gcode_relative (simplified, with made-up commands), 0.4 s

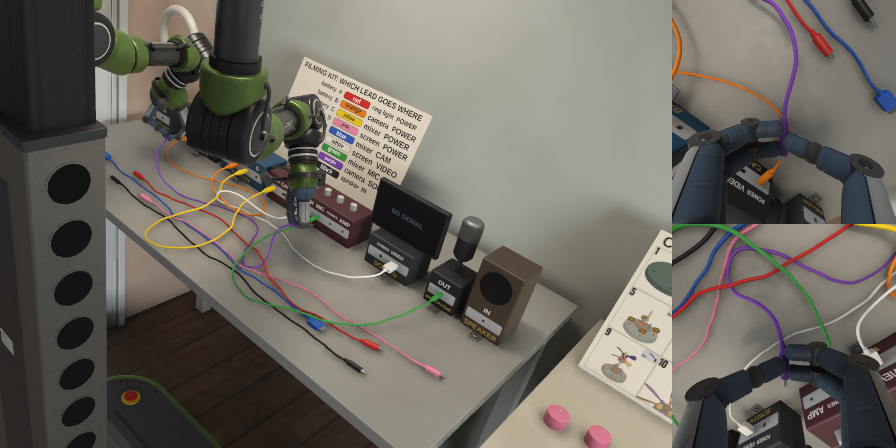R 360 -147 71, 8 -2 -100, 56 83 3, 0, tips 0 -7 127, 12 9 132, -12 10 131. L 368 328 71, 0 -4 -100, -61 79 -4, 0, tips 0 8 127, 12 -9 131, -12 -9 131. Base. Camera -491 -863 742, 70 51 -50, 66 -73 18

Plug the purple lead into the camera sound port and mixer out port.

T1 G91 G1 X11.3 Y55.3 Z-4.6 A-2.5 B2.5 C12.4 S0.0
T2 G91 G1 X16.2 Y-16.6 Z-10.1 A-0.6 B-0.4 C-12.8 S0.0
